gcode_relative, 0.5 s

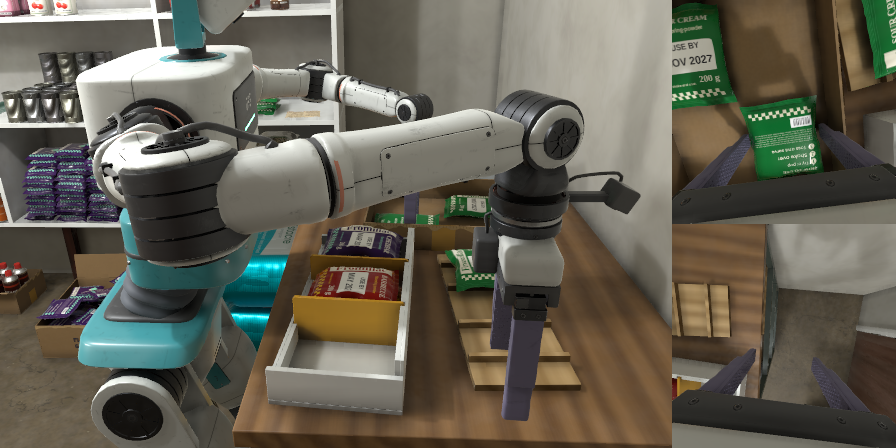R 470 -420 168, 0 0 -100, -12 -99 0, 102. L 446 290 25, 0 0 -100, -16 -99 0, 126. Base. Camera 307 -918 560, -2 91 -40, 100 1 -3

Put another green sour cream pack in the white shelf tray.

T2 G91 G1 X-0.4 Y0.1 Z-5.1 A0.1 B0.0 C-0.5 S98.1
